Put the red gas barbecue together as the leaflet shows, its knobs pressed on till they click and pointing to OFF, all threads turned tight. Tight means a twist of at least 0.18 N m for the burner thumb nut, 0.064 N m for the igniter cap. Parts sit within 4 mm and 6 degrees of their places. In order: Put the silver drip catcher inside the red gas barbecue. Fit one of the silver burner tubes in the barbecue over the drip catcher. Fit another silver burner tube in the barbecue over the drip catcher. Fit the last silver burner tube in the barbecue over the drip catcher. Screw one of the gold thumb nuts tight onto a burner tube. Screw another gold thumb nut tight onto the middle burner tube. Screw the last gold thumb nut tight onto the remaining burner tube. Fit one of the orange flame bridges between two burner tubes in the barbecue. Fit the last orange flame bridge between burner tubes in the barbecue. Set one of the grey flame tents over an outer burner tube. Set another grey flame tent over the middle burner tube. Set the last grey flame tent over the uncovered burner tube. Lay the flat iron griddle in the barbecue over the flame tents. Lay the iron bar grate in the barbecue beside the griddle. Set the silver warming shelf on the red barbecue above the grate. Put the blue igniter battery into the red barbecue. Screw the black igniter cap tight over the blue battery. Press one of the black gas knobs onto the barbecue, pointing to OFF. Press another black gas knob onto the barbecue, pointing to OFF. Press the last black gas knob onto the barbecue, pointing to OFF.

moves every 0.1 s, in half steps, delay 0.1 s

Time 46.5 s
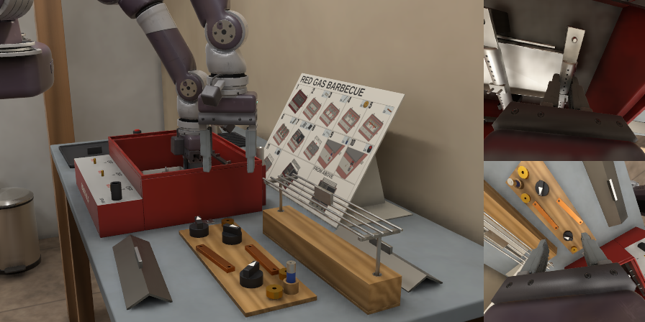C516 R495573480500600500400500507064e459457484 L473604543496600498540500408021e434492556

hold
hold
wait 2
L498498500500500500513
hold
hold
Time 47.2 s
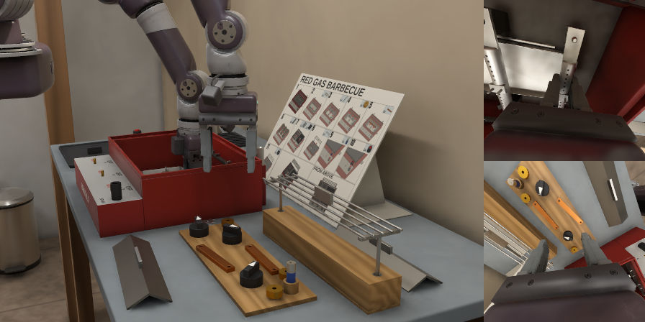C516 R495573480500600500400500507064e459457484 L473604543496600498540500408029e434492556

hold
hold
L497482503501500498500
L499460502504500493530
L497438505504498493500
L494422510
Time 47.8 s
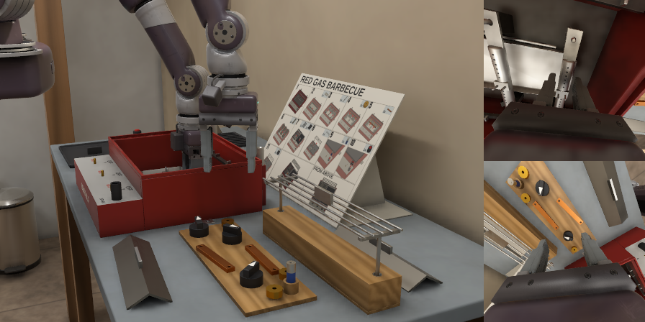C516 R495573480500600500400500507064e459457484 L473600543498600499540500408048e433487555

L484420537500490500500
L472428571500480502500
L461446596500472502500
L456468609500466502500
L453484614500462502500
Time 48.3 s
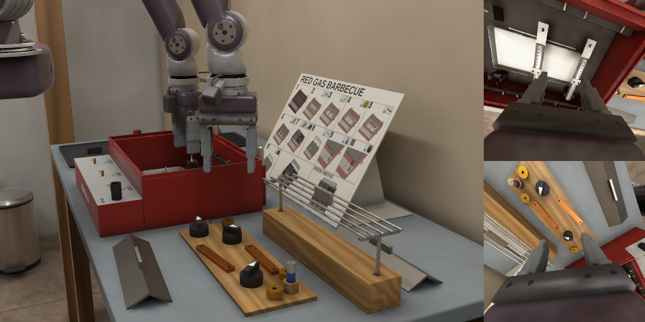C516 R495573480500600500400500507064e459457484 L468581556500600500552500415064e429467564

L451494614500462502500
L451500614502460501500
L451500614502458501500
L450500617502458501500
L452500616502458501500
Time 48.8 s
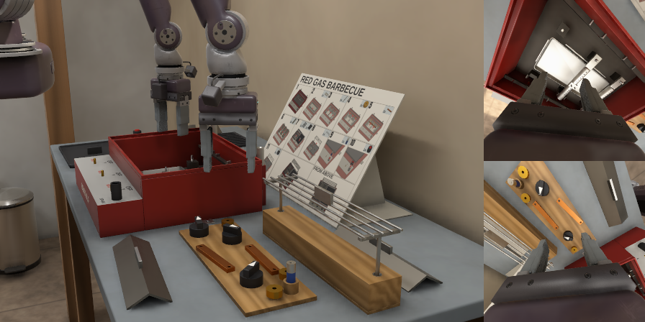C516 R495573480500600500400500507064e459457484 L456580587500600499579500439064e425460584

L452500616502456500500
L451502614500456500500
L451502614500456502500
L452500616502456501500
L452500616502458501500
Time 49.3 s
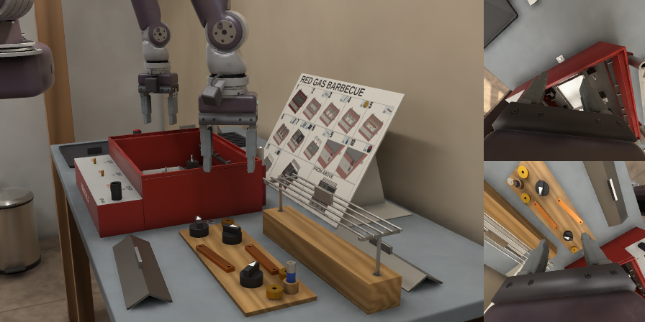C516 R495573480500600500400500507064e459457484 L442580621500600499598500480064e415459610

L451500614502458501500
L451502614502458501500
L451506614502458501500
L453514614502460501500
L455526612502462501500
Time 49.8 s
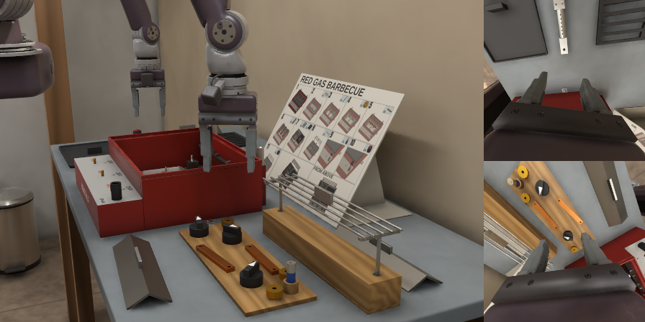C516 R495573480500600500400500507064e459457484 L430581649500600499599500515064e407463625

L461544594502470500500
L470560571502478500500
L479560542502486501500
L490548519
L497528503502498500500
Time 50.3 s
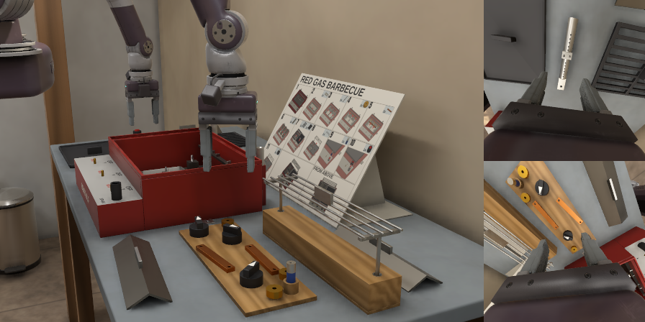C516 R495573481500600500400500507064e459457484 L422593671500600499592501539064e401478639

hold
L498500499
hold
hold
hold
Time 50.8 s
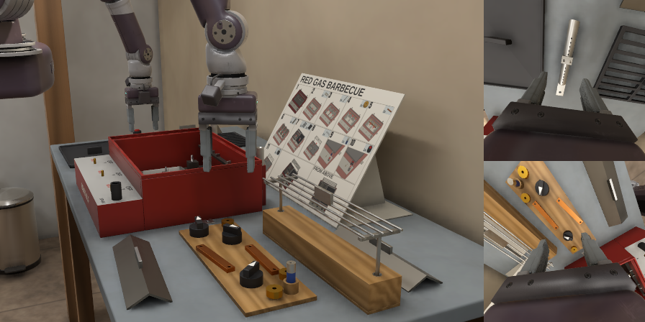C516 R495573480500600500400500507064e459457484 L421597672500600500592500540064e401481640

hold
L500498498
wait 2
L500510498500500500476
L500524498
L498536499
L498542499
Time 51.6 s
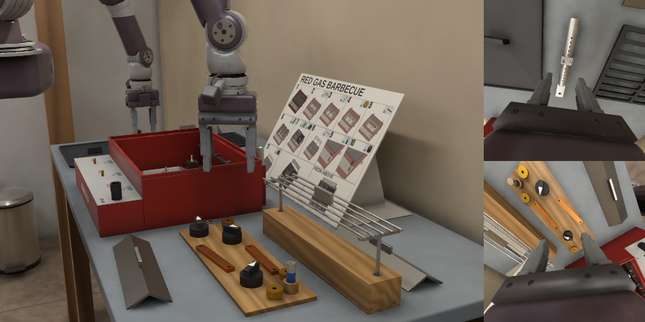C516 R495573480500600500400500507064e459457484 L422599671500600500592501540040e401484640

L498542499
L500538498
L500534498
L498528499
L498518499
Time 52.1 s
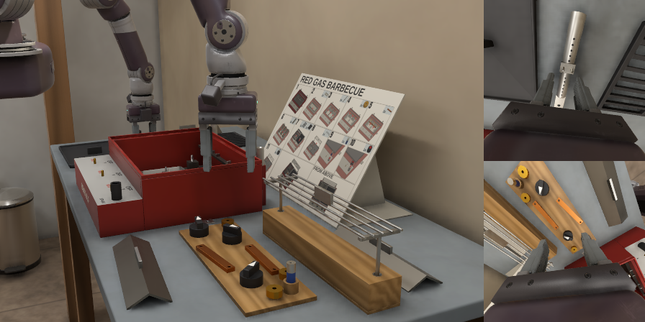C516 R495573480500600500400500507064e459457484 L422611671499600499592501540040e402494641

L498508499
hold
hold
L500498500500500500460
hold
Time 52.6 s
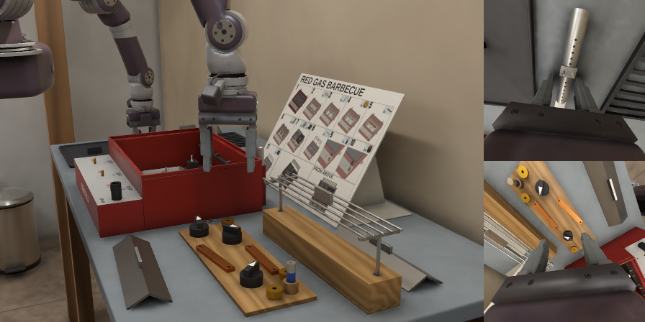C516 R495573480500600500400500507064e459457484 L421614671500600500592501540040e402497641

hold
L498498499
hold
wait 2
L499474496
L502446491500494500500
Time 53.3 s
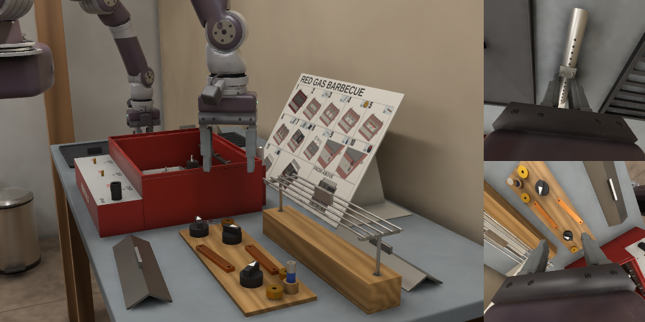C516 R495573480500600500400500507064e459457484 L421613671499600499592501540021e402497641

L509420475500476500500
L517406453500458500500
L527412432500440502500
L531426416499426502500
L533440408498420500500
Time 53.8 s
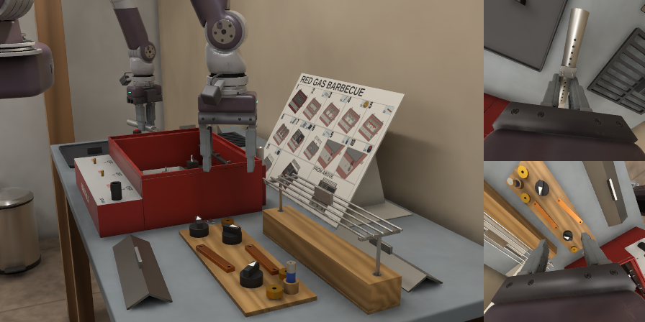C516 R495573480500600500400500507064e459457484 L426592660500600501571500570021e405476634

L535452403498420500500
L537460399498426500500
L540464394500432500500
L541472389500440500500
L541478389498448500500
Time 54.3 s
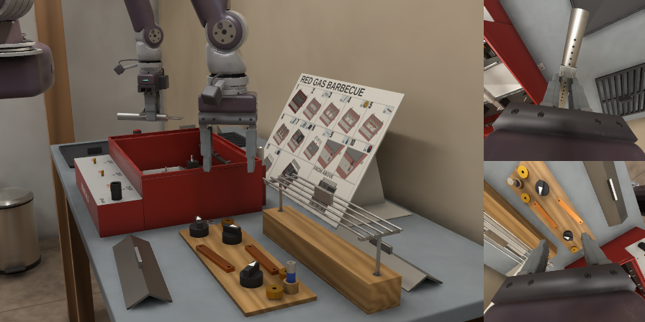C516 R495573480500600500400500507064e459457484 L437581633500600501509499600021e412461617

L541488387498454500500
L541500387498458499500
L538524394498460499500
L533548408498464500500
L522564437500476498500
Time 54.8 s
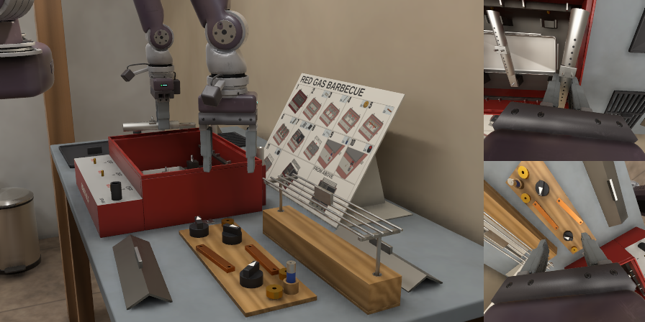C516 R495573480500600500400500507064e459457484 L449583603499600500469499595021e421460597

L512568464500486498500
L503556485
L499536496
L498518499
hold
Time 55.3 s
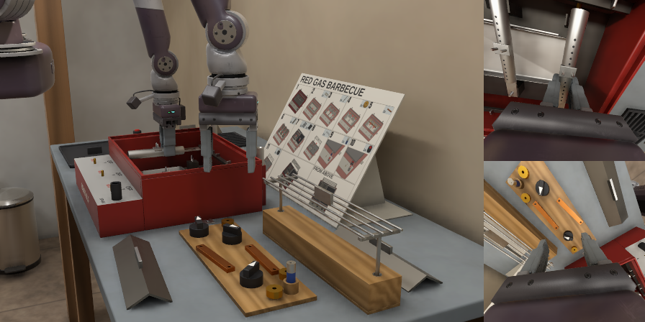C516 R495573480500600500400500507064e459457484 L452597596499600500460500592021e428474591

hold
hold
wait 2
L497498503
hold
hold
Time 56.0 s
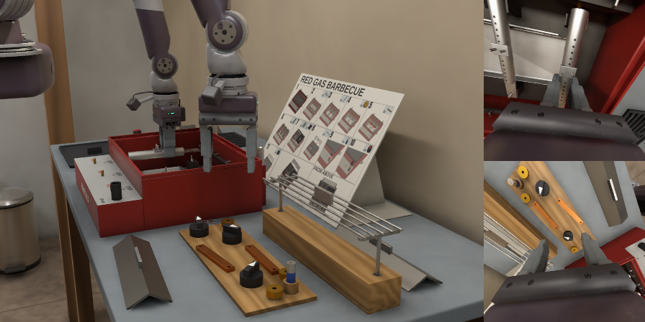C516 R495573480500600500400500507064e459457484 L451597596500600500460500592021e429474591

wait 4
L496498501
L492500500500498498500
L489502498
L489504496
L493506498500500498500
L496506499
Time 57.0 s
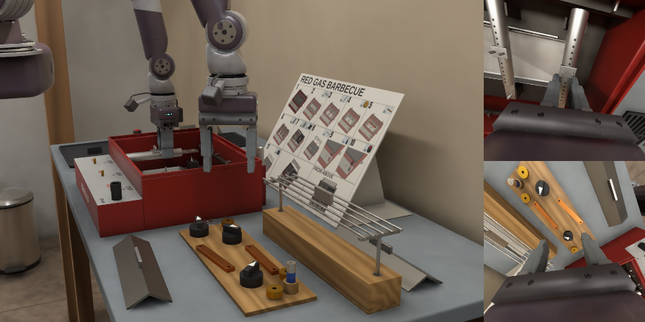C516 R495573480500600500400500507064e459457484 L450598596500600500459500591021e428475591

L498506500
L498508500
L498508500
L498508500
L496508501
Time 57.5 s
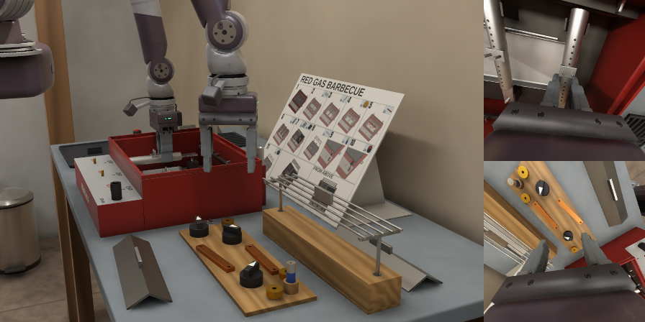C516 R495573480500600500400500507064e459457484 L450601596501600500459501591021e429477591

L496508501
L498508500
L498508500
L498508500
L498508500
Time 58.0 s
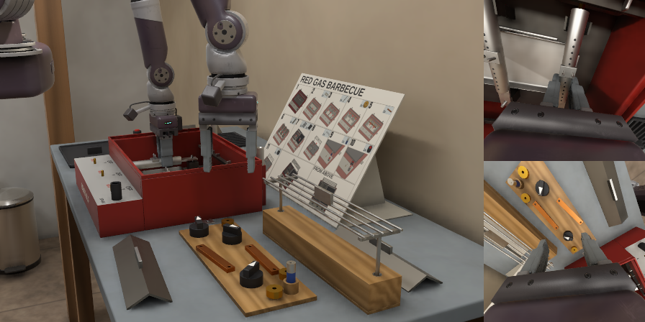C516 R495573480500600500400500507064e459457484 L450603596501600500459501591021e429479592

L498506500
hold
L498498500
hold
L498498500
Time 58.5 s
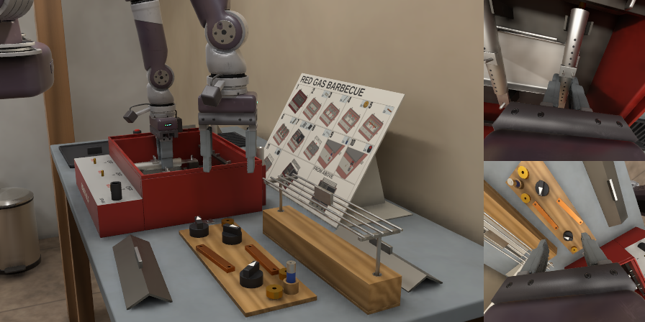C516 R495573480500600500400500507064e459457484 L450605596501600500459501591021e430480592

hold
hold
hold
R494508520500492500500 L498498500500500500513
R492520543500480500500 L498494500
R488532569500470498500 L496476501
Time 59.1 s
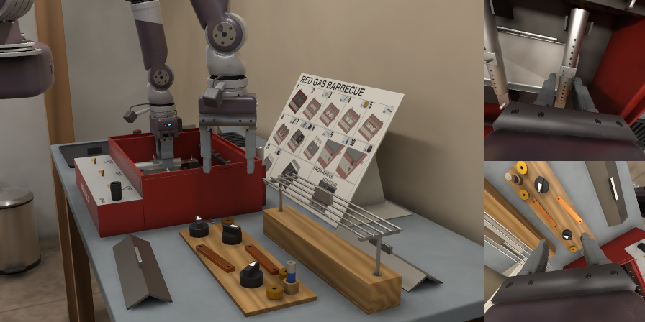C516 R495575483500600500400500503064e459457485 L450604596501600500459501591034e430480592

R486544588501462498500 L496454501499500502530
R484554596502458500500 L495432503499498502500
R483560592500458500500 L492418510500496502500
R485564574500466500500 L482412535500486502500
R490564552502476500500 L468416563500474500500
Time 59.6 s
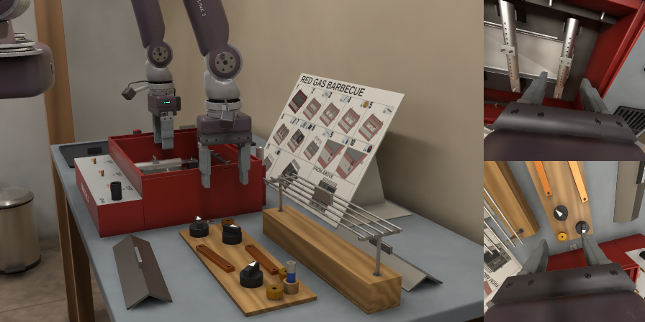C516 R491589506500600499405499467064e463467500 L449588598500600500457500590064e426468591

R493552530 L453442587500464500500
R497536513501496498500 L444470602500456502500
R497518503 L442482609500454502500
L440486611500454502500
L440488611500454502500
